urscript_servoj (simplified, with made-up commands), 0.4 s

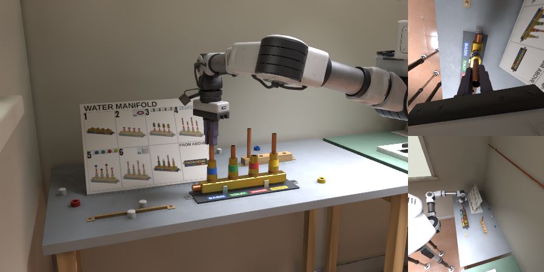R joints -70 106 93 103 74 84 67, 715 154 992, 0 0 -100, 99 -14 0, 14. Torso joints 665. Base. Camera -32 1021 1292, 65 -72 -24, -75 -66 -2
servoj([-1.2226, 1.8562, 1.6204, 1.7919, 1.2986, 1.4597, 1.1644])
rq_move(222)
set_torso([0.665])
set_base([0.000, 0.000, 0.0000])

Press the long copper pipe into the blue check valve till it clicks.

servoj([-1.2175, 1.8382, 1.6428, 1.7945, 1.3197, 1.4418, 1.1606])
rq_move(255)
